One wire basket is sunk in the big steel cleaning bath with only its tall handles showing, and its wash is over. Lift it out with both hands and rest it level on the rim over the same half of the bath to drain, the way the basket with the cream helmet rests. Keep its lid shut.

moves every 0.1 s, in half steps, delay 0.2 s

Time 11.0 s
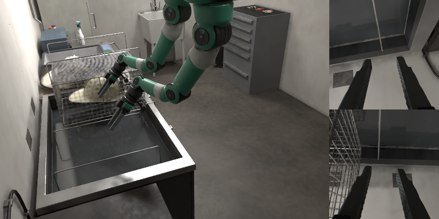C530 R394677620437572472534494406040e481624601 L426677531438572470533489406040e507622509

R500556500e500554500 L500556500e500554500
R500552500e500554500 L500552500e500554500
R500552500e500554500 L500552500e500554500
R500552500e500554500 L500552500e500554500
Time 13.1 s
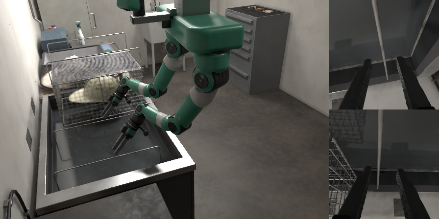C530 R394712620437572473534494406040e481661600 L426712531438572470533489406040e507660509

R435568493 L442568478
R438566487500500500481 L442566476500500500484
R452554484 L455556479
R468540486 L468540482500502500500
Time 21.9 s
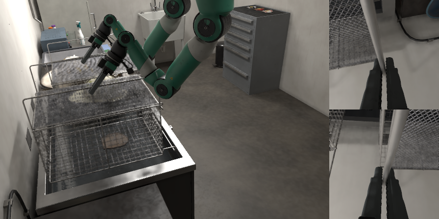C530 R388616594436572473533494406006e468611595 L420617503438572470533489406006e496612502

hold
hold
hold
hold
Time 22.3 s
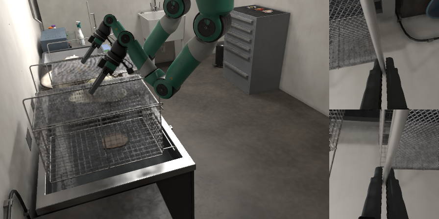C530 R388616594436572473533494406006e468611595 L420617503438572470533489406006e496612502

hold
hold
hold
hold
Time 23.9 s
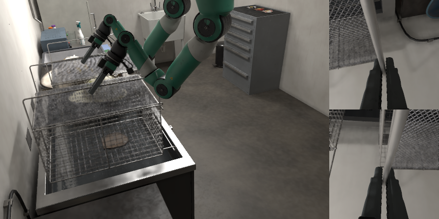C530 R388616594436572473533494406006e468611595 L420617503438572470533489406006e496612502

hold
hold
hold
hold
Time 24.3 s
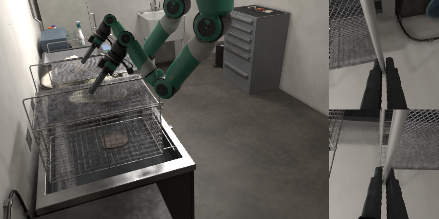C530 R388616594436572473533494406006e468611595 L420617503438572470533489406006e496612502

hold
hold
hold
hold
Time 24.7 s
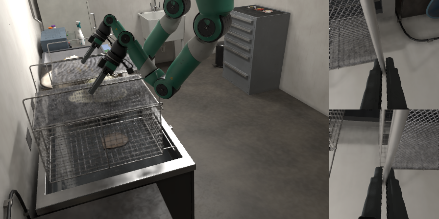C530 R388616594436572473533494406006e468611595 L420617503438572470533489406006e496612502

hold
hold
hold
hold
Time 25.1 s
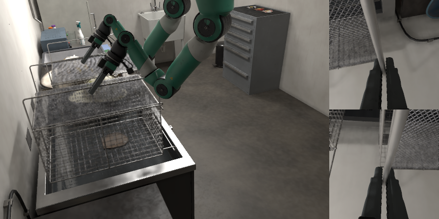C530 R388616594436572473533494406006e468611595 L420617503438572470533489406006e496612502

hold
hold
hold
hold
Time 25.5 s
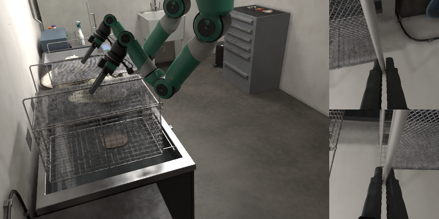C530 R388616594436572473533494406006e468611595 L420617503438572470533489406006e496612502

hold
hold
hold
hold
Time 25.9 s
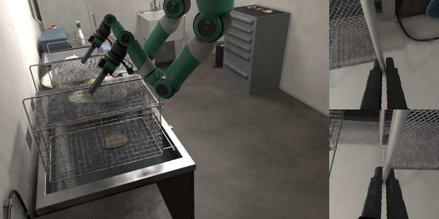C530 R388616594436572473533494406006e468611595 L420617503438572470533489406006e496612502

hold
R496492501 B499501500
R494492501 L493492504 B498501499
R490492500 L491492504 B497502499
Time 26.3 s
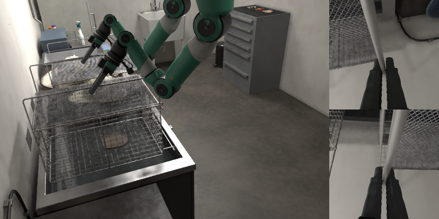C530 R388616594436572473533494406006e468611595 L420617503438572470533489406006e496612502

R486492501 L485492505 B496502499
R482492500 L482490504 B494503499
R480492500 L478490505 B493504499
R476492501 L477492505 B491504499
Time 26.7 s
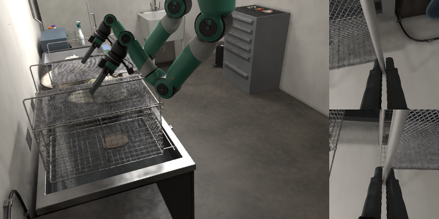C530 R388616594437572473533494406006e469610595 L420617503438572470533489406006e497611502

R472492502 L473492506 B490505499
R468492503500498500500 L471492508502498500500 B489505498
R466492503 L467492507 B489506498
R462492502 L464490506 B488506498
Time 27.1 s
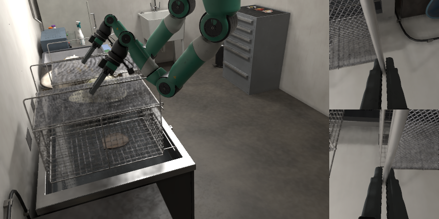C530 R389616594436572473533493406006e471609595 L420617503438572470533489406006e499610501

R459492501 L462492506 B487506498
R457492501 L460490506 B486506498
R456492503 L460492506500498500500 B485507498
R456490503 L459490507 B485508498
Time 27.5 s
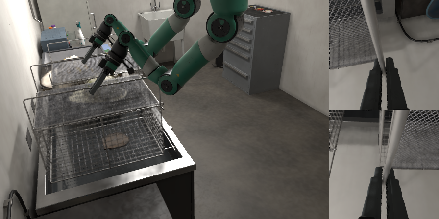C530 R389616594437572472533493406006e473606594 L420617503438572470533489406006e501607501

R453492502500498500500 L457490507 B485508497
R451492502 L455490508 B484507497
R449490503 L455490508 B484507498
R451490502 L455492508500498502500 B484508498
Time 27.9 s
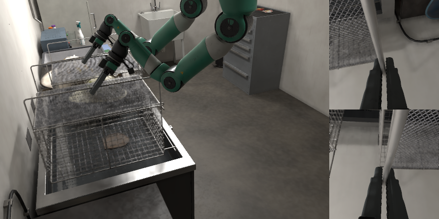C530 R389616594437572472533493406006e476602594 L421617503438573470533489406006e503604501

R451490500502498500500 L454490506 B484508498
R451490502 L454490506 B484508497
R454490504 L457490507 B484507497
R453490502 L457490507 B485507497
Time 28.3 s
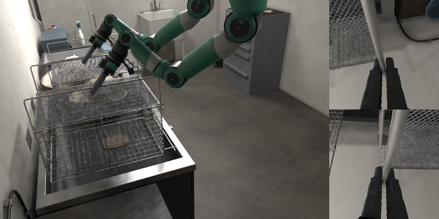C530 R389616594437572472533493406006e479596593 L421617503438572469533489406006e506600500

R453490502 L457490507500498500500 B486507498
R455490501500498502500 L459488507 B486507498
R457490501 L460488506 B487507498
R460490503 L465490508 B487506498
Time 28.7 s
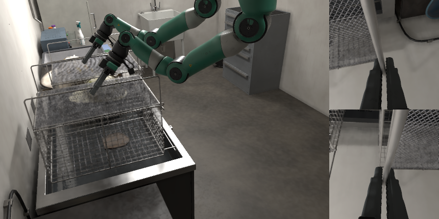C530 R389616594437572472533493406006e482590593 L421617503438572469533489406006e509595500

R461490500 L464490506 B488506498
R464490502502498500500 L467490507 B489505498
R468490503 L471490506 B491505499
R472490502 L473488506 B492504499
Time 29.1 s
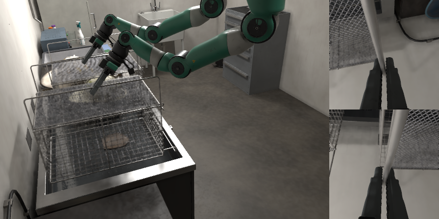C530 R389617594436572472533493406006e484583592 L421617503438572469533489406006e511590499

R474488502 L475488505 B493503499
R478488501 L478488505 B494503499
R482488502 L483490506502498500500 B495502499
R485488499 L487488505 B496502499
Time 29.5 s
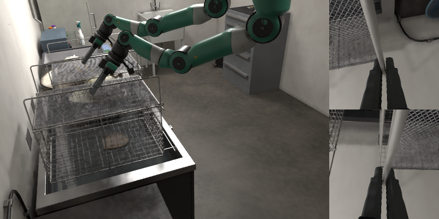C530 R389617594436572472533493406006e485575592 L421617503438572469533489406006e512585499

R490490500 L489488504
R492490500
L493488504500500502500
hold
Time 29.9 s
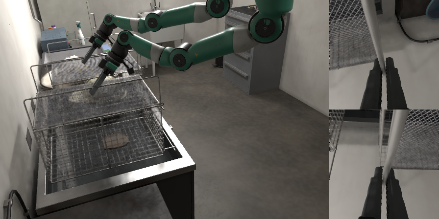C530 R389617594437572473533494406006e485569592 L420617503439573470533489406006e512582499

hold
hold
hold
hold
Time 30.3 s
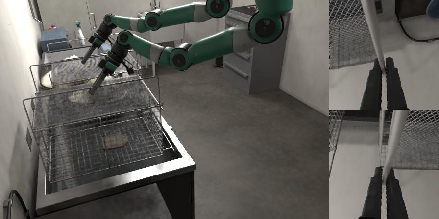C530 R388616594436572473533493406006e485568592 L420617503438572470533489406006e512582499

hold
hold
hold
hold
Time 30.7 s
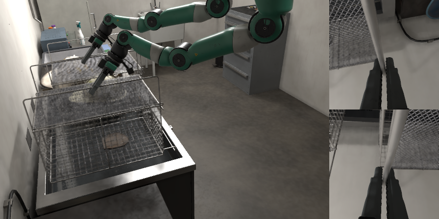C530 R389616594436572473533493406006e485567592 L420617503438573470533489406006e512582499

hold
hold
hold
hold
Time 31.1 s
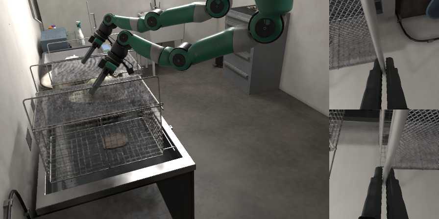C530 R389616594436572473533493406006e485567592 L420617503438573470533489406006e512582499

hold
hold
hold
hold
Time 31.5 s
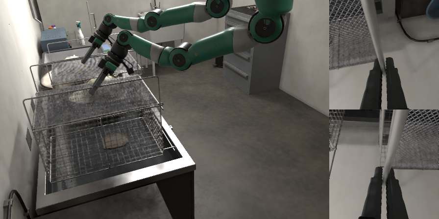C530 R389616594436572473533493406006e485567592 L420617503438573470533489406006e512582499

hold
hold
hold
hold
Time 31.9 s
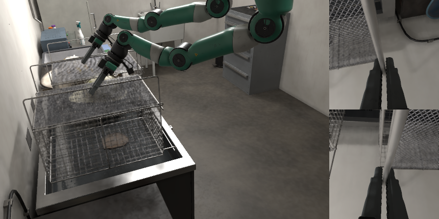C530 R389616594436572473533493406006e485567592 L420617503438573470533489406006e512582499

hold
hold
hold
hold
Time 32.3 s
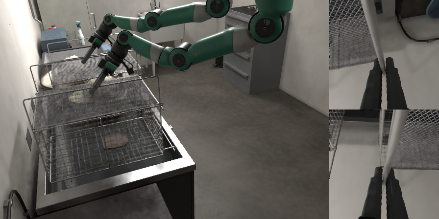C530 R389616594436572473533493406006e485567592 L420617503438573470533489406006e512582499

hold
hold
hold
hold
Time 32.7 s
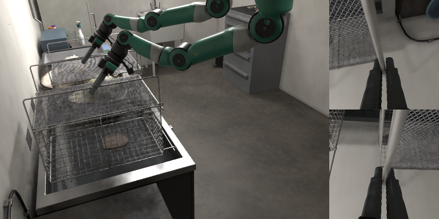C530 R389616594436572473533493406006e485567592 L420617503438573470533489406006e512582499

hold
hold
hold
hold
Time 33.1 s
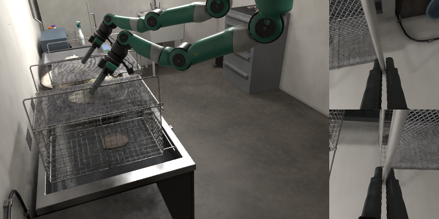C530 R389616594436572473533493406006e485567592 L420617503438573470533489406006e512582499

hold
hold
hold
hold
